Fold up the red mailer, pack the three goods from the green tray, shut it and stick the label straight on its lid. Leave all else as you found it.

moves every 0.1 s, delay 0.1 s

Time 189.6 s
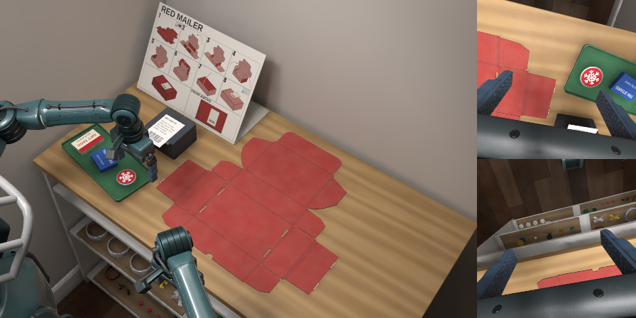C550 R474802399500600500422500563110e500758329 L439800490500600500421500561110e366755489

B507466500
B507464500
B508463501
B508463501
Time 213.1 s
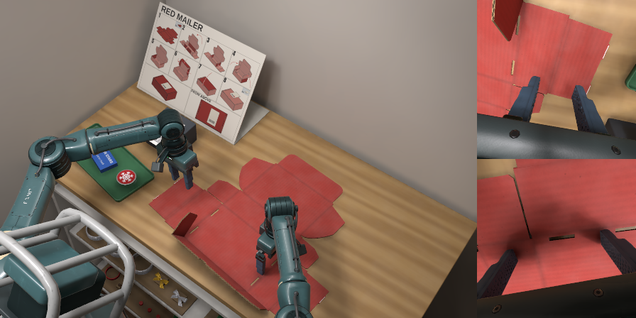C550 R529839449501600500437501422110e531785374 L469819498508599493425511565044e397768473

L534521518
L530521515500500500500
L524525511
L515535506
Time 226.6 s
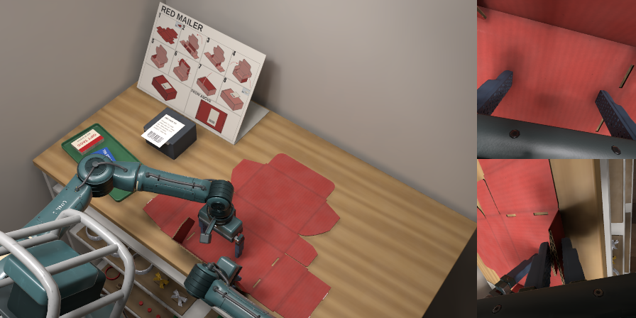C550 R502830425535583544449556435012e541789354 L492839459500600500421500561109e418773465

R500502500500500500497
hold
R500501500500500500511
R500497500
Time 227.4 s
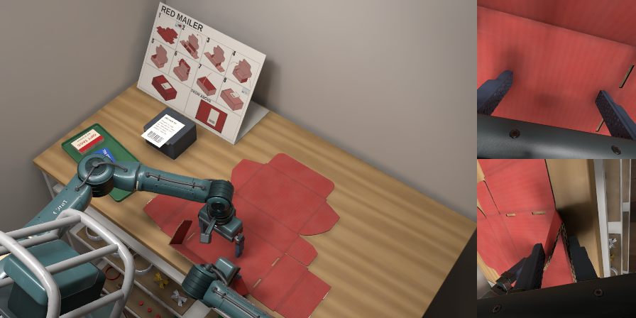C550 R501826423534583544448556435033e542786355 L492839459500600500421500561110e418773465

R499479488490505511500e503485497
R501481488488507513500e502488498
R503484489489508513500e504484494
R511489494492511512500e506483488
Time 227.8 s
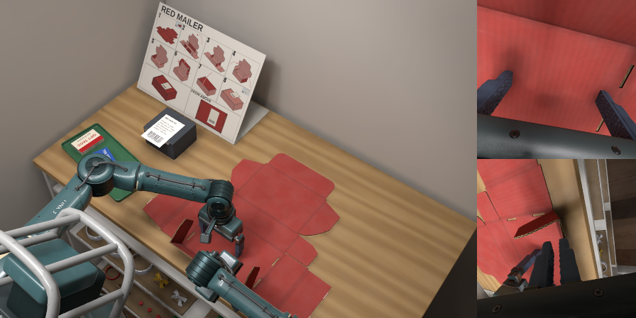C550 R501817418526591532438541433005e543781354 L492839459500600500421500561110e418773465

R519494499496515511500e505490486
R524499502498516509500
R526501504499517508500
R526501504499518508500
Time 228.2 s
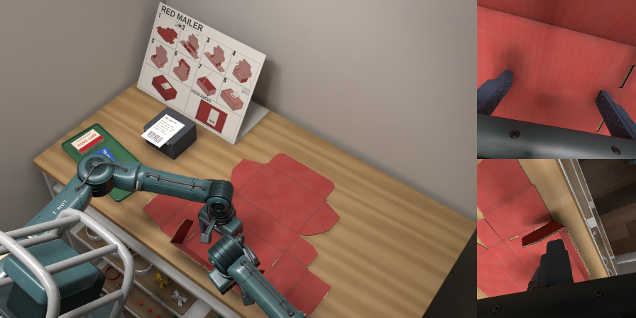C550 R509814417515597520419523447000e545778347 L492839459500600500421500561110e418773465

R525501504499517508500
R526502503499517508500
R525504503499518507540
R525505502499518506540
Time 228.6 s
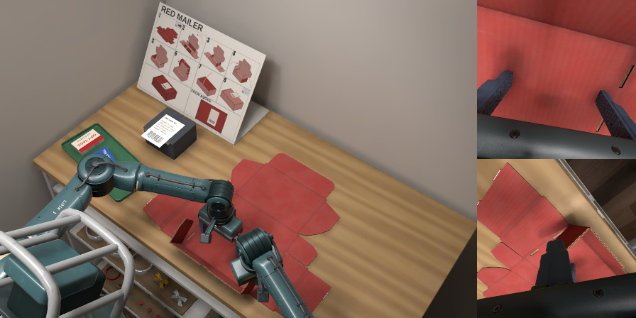C550 R520814418507598516405512470000e546779344 L492839459500600500421500561110e418773465

R524507500499518505540
R523509499498518505536
R522511498498518505500
R522511498498518505500
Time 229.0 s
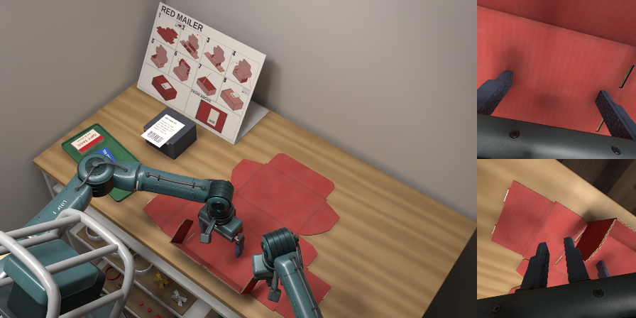C550 R528817417504599513400505493026e546780341 L492839459500600500421500561110e418773465

R522511498498518504500
R522511498498518504500
R522511498498519505500
R522510498498518505500
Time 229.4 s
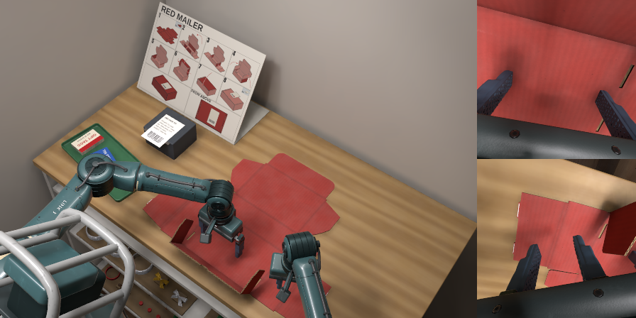C550 R539822416499600509403497524044e546783339 L492839459500600500421500561110e418773465

R522511498498518504500
R522511498498518504500
R521513499498518504500e500501498
R517525499498515504500
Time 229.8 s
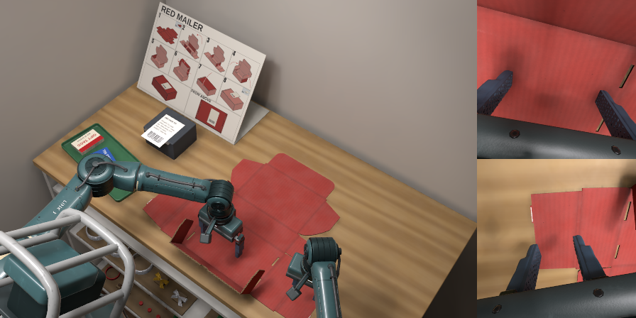C550 R548826415494600507414491550044e546784338 L492839459500600500421500561110e418773465

R513536500498511503500
R507534500
R502522501500502500500
R498511503
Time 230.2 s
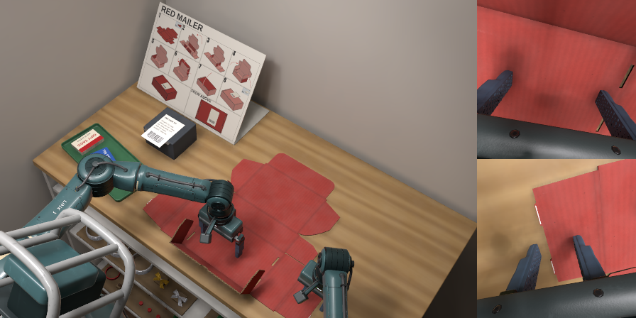C550 R553838414492599506422490561044e546789338 L492839459500600500421500561110e418773465

R495504505
R493504506
R491504507
hold
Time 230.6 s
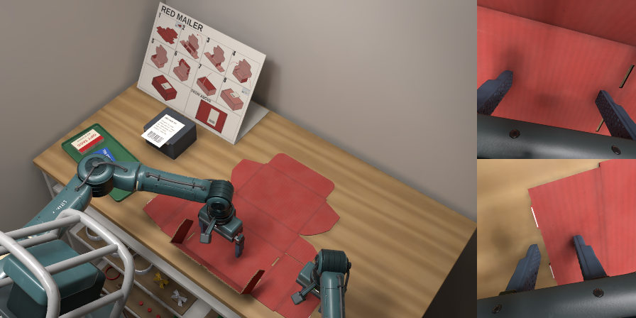C550 R552839415493600506422491562044e545789339 L492839459500600500421500561110e418773465

hold
R497504503
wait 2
R495503504
R494502505
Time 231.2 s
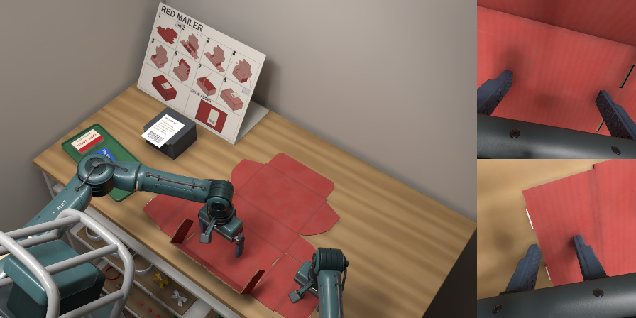C550 R551839416493600506422491562044e545789340 L492839459500600500421500561110e418773465

R496501503
R497498503501498502500
R497494503
R497490503 L500511500
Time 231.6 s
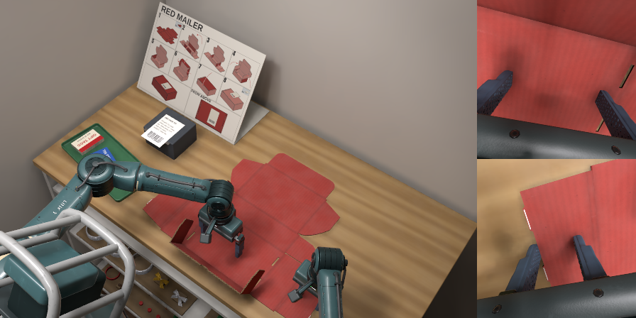C550 R550838416493600506422491561045e545789340 L492839459500600500421500561110e418773465

R496487504
R494484505
R491481507
R488480510
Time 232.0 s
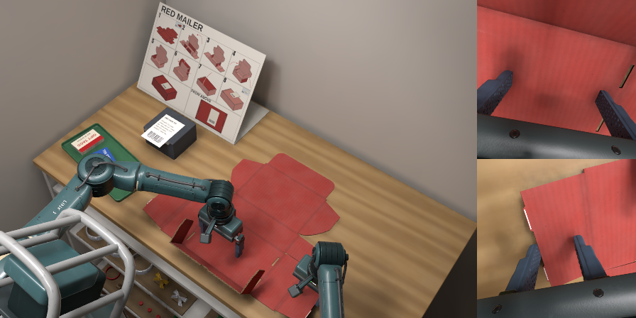C550 R550832417493600506422490562045e546787340 L492839459500600500421500561110e418773465

R485481512
R482483514e499489513
R479486516e498490514
R479489516500499501500e496496515
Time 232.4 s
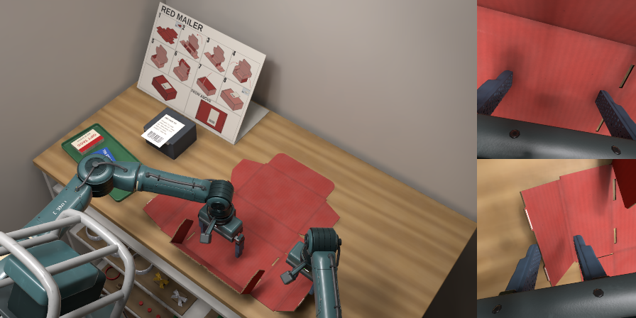C550 R543823422493600506422490562044e545782346 L492839459500600500421500561110e418773465

R488488509
R502488502
R517492510
R524500525
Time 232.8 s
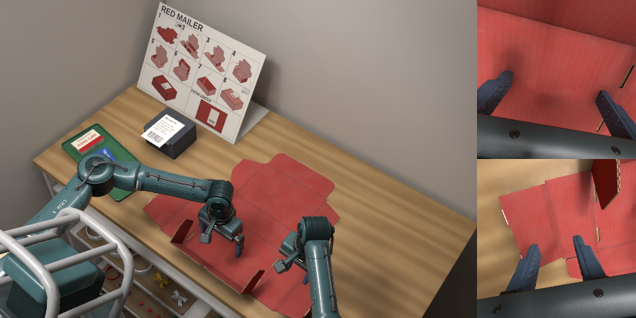C550 R543818425492599506422490561044e544780350 L492839459500600501421500561110e418773465

R521510536
R515517541
R511522541
R509525537
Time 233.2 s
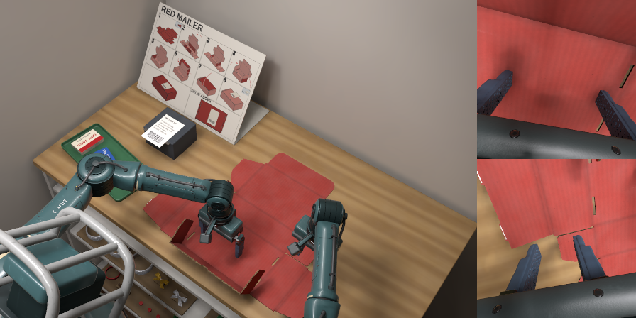C550 R550824441491599506422489561044e536780367 L492839459500600500421500561110e418773465

R506533525
R503538512
R502531505
R500519503
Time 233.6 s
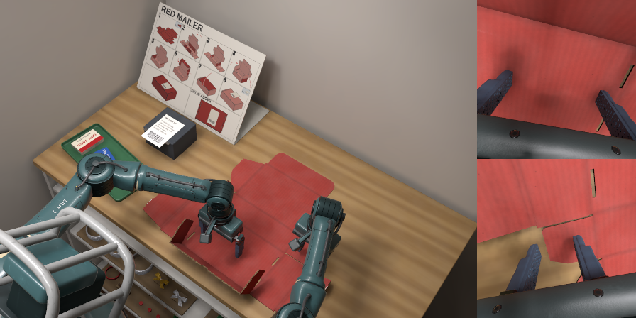C550 R552838448492599506421490561044e530785375 L492839459500600500421500561110e418773465

R497508503
R495503504
R494503506
R493502507
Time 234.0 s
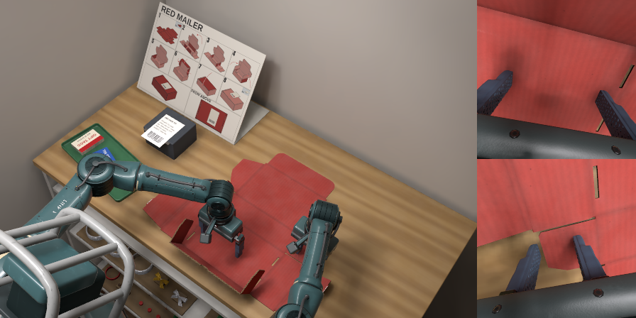C550 R551839449493600506421491561044e529786376 L492839459500600500421500561110e418773465

R495502505
hold
R496502504
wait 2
R497500503
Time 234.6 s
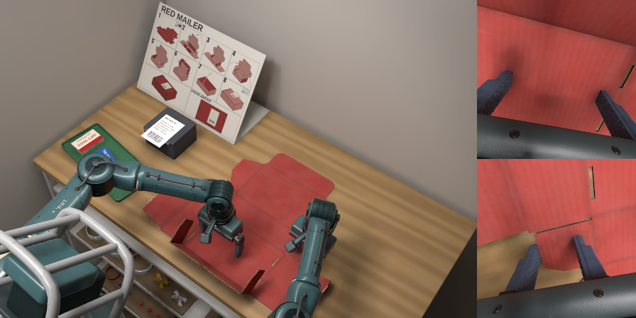C550 R550839449493600505422491562045e529786376 L492839459500600500421500561110e418773465

R497498503
R497494503
R496489503
R495486504
R493483506
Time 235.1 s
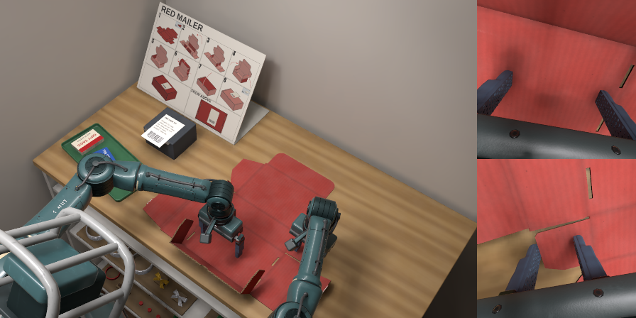C550 R550837449493600506421491561045e529785376 L492839459500600500421500561110e418773465

R490481508
R487480511e496486506
R483481514
R479483517
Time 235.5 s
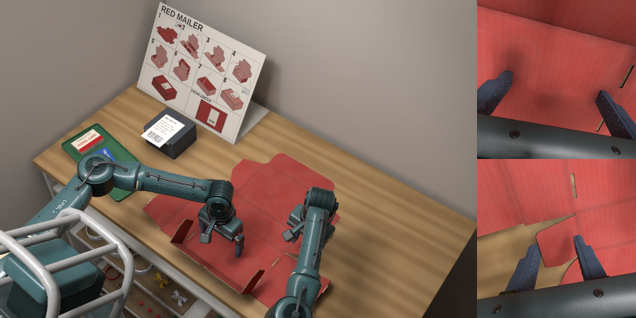C550 R547827452493600506422491561044e527779379 L492839459500600501421500561110e418774465

R477488518
R477494518
R477501519
R478508519500500500492
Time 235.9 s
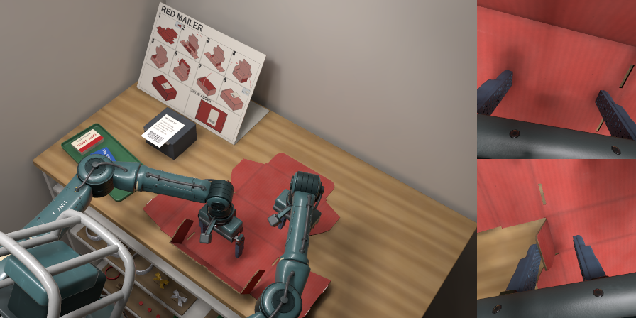C550 R538823458492599506421490561044e523777384 L492839459500600500421500561110e418773465

R481515516
R486519512500500500487
R490522509
R493523507
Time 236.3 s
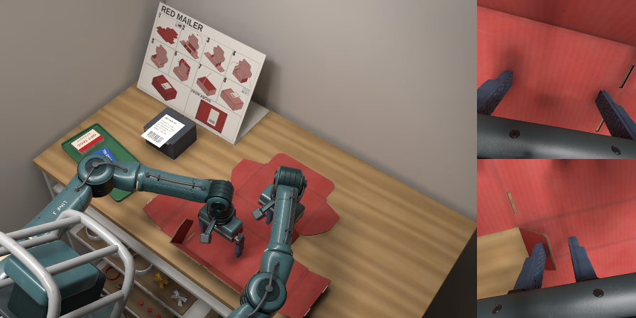C550 R529829465492600506421490561030e514779390 L492839459500600500421500561110e418773465

R496522505
R497518504
R499511503
R500501501500500500540
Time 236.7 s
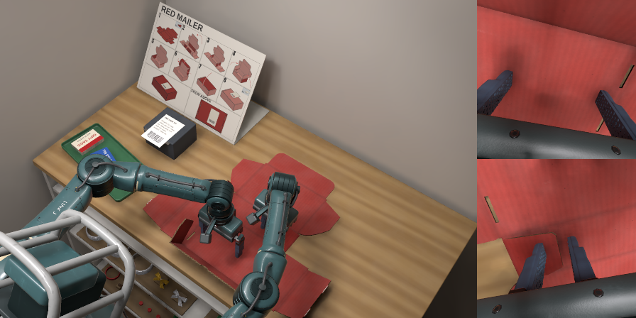C550 R527836467492600506421490561030e512782392 L492839459500600500421500561110e418773465

R505482500500497500540
R510465498499493499540
R510466496499488497540
R508477495498484496540
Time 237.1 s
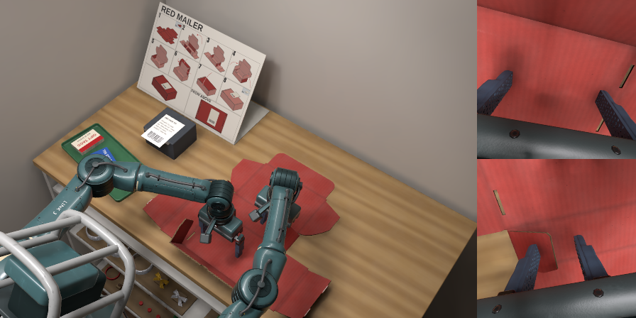C550 R529827467493600505417492555055e511776392 L492839459500600500421500561110e418773465

R508485495497482496540
R507487495498481496539
R507490495499481497500
R507493495499482498500
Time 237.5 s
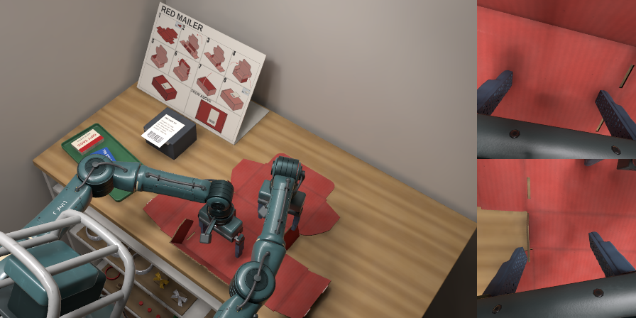C550 R532820464498600502406498534087e511773393 L492839459500600500421500561110e418773465

R506496496499482499500e505493497
R506499496499481500500e506496494
R506501496500481500500e508500494
R505503496500481500500
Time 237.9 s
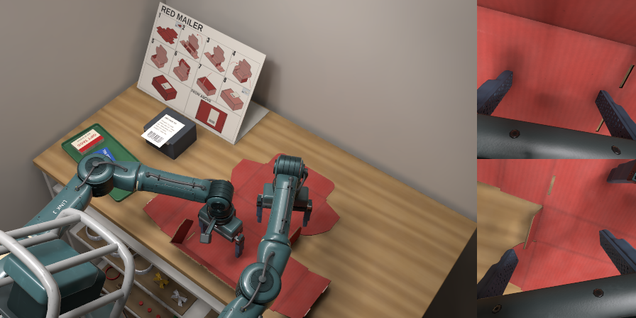C550 R535817462500600500400500503108e515771390 L492839459500600500421500561110e418773465

R505502496500482500500
R505501496500482500500
R505502496500481500500
R506502496500481500500
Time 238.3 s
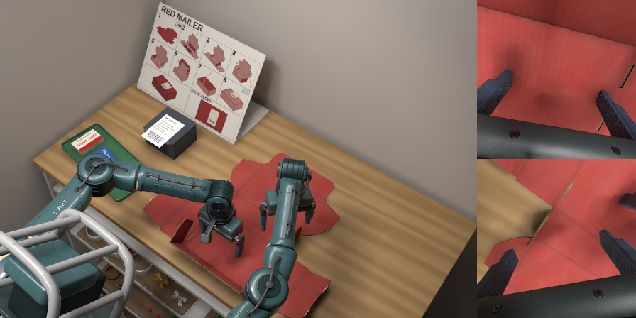C550 R536818460500600500403500475108e518772388 L492839459500600500421500561110e418773465

R505502496499482500500
R505502496499482501500
R505502496500481501500
R506502495500481500500
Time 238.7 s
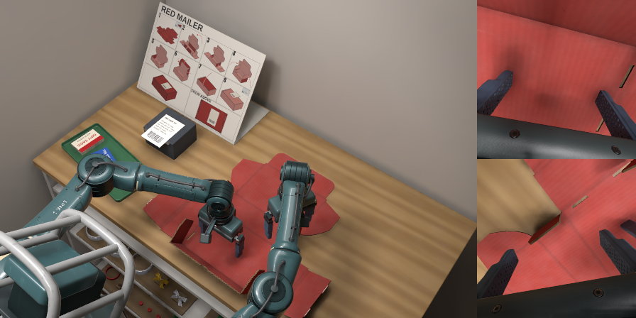C550 R538818458500600500414500449108e520773386 L492839459500600500421500561110e418773465

R505501496500482500500
R505503496500482500500
R504513497500484500500
R504525498500487500500
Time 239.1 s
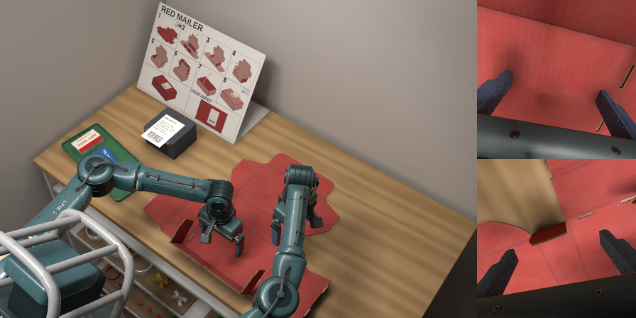C550 R540819455500600500431500427108e523775383 L492839459500600500421500561110e418773465

R503539499500492501500e504516496
R502546500
R500532500500500500500
R500513501
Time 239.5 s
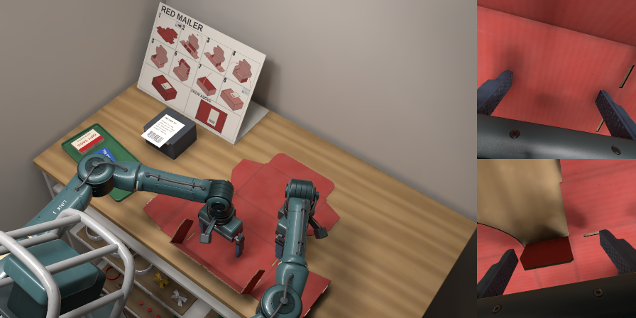C550 R541835455500600500439500421108e524782382 L492839459500600500421500561110e418773465

hold
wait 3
R501501501
R502502501
hold
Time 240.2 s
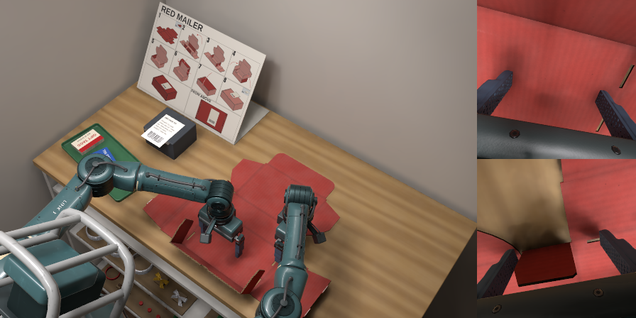C550 R541836455500600500439500421108e524782382 L492839459500600500421500561110e418773465

hold
hold
R498493497
R496485494499500500500
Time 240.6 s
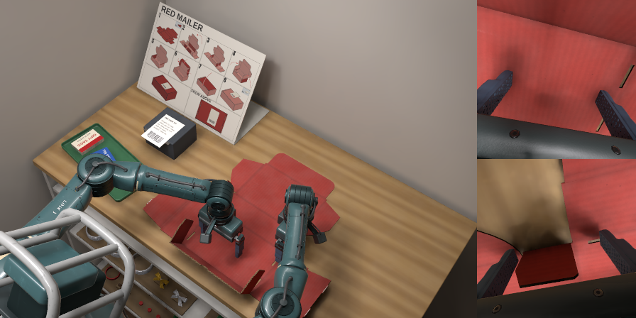C550 R541835454500600500439500421108e525782382 L492839459500600500421500561110e418773465

R495480492498500502500
R493479491496500503500
R491479488495500504500
R489481486495500504500
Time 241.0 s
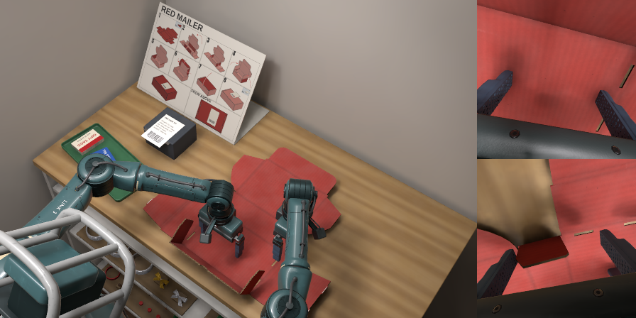C550 R538825451497600497438496421109e527778379 L492839459500600500421500562110e418773465

R487484483494500504500
R485488481494499504500
R483495478493499505500
R482498477493500505500e510500488
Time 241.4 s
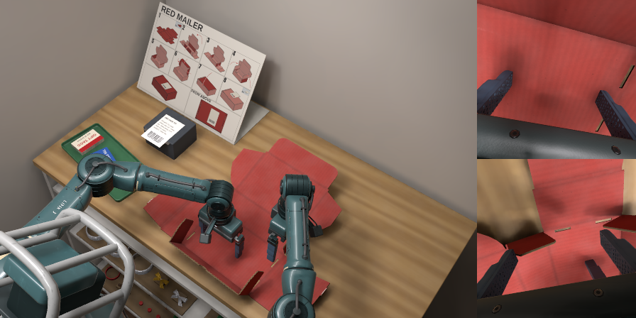C550 R533817444494600492439490421109e531776375 L492839459500600500421500562110e418773465

R482503477494500505500e511499487
R483507477494500505500e511499486
R483512477494500505500e509498486 Le500504499
R484515478e509500487
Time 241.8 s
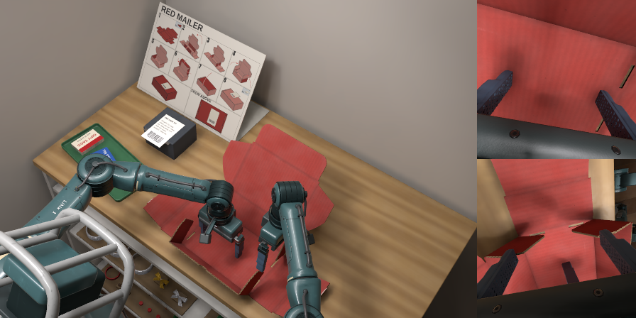C550 R525817435490599489439485422107e536774368 L492839459500600500421500562110e418773465

R488518483498500500500e509503485 Le500507500
R493518489502500498492e508503486
R499515497501500499500e504506492
R504510503498500502482e499506502
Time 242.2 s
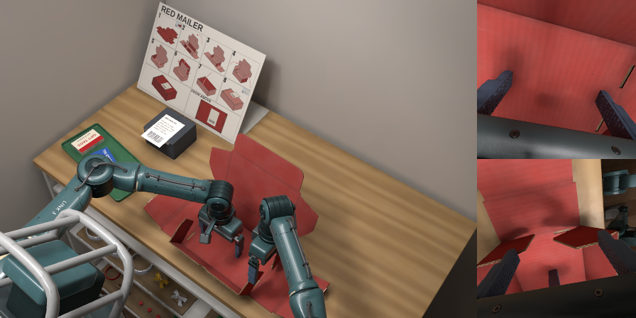C550 R522820430494600493439490421099e539774362 L492839459500600500421500562110e418774465

R506509506497501502500e496502506
R506509506498501501483
R506509507500500500500
R506509507501500499485 L500507501499500500460
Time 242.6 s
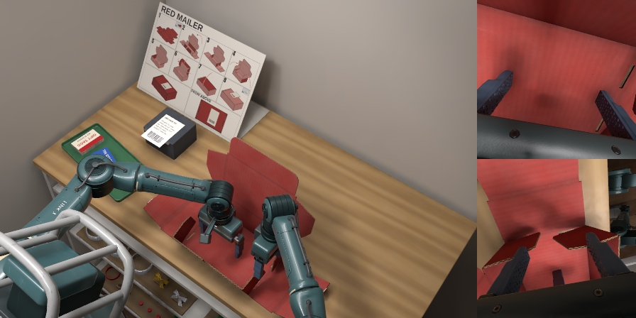C550 R524821432494600492439490421072e538774364 L492839459500600500421500562110e418774465

R506510507502500498500 L499489503500500500460
R505509506503500497482 L497467506500500500460
R504511505504500497500 L492451511499499498460
R503511504504500497500 L485453516498500495460e475476510
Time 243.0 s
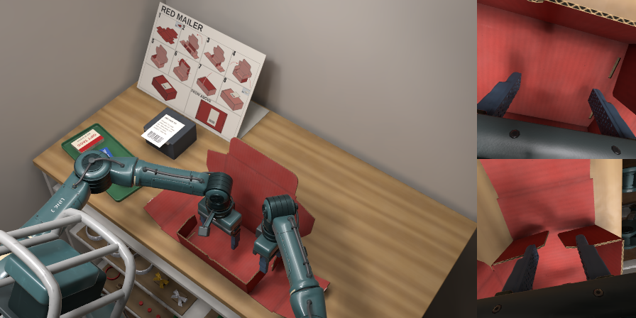C550 R525822435498600498439497421044e539774363 L490827461501600500421501561080e415768467

L476465524497500492460
L470476529497500489460
R502509501499500500500 L465486533496501488460
L464493535496501489460
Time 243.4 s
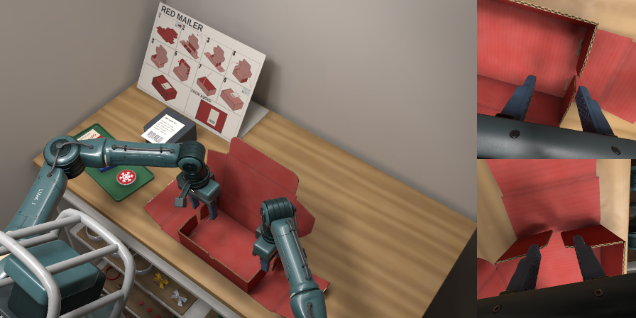C550 R526822435500600501439501421044e539774362 L480816470514599497422513561049e400764472

L463503536497501491460
R501509501 L464509536498501492465e451510502
L464510536497501491500
L464510535497501491500
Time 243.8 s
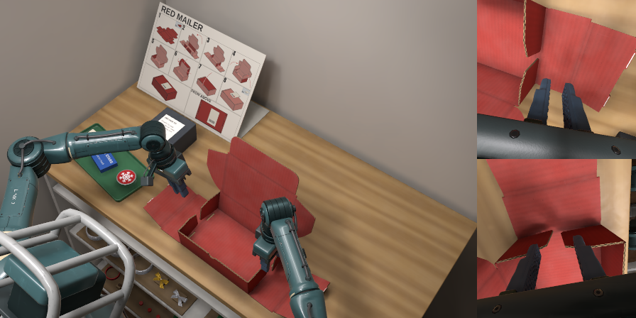C550 R526822435500600501439501421044e539774362 L462817487530595491427529562008e372770475

L464511536497501492500
L466514534498501493500
L474522527498501494500
L483532518498500495500
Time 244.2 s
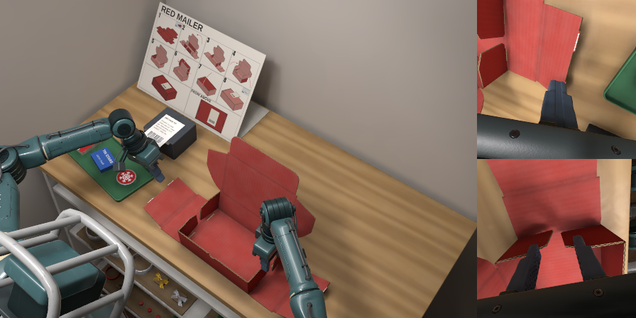C550 R526822435501600501439501421044e539774362 L449821500540591488431539562000e361775473

L494538508e494510498
L500537501500500500500
L503523498
L501510500
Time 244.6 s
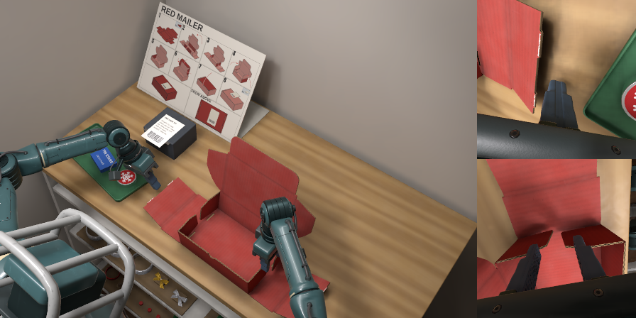C550 R526822435500600501439501421044e539774362 L446836502543589486433542561000e358780472

L501502501
hold
R501509501499500501487 L502500500499500499510
R501511500 L509497497496502495509
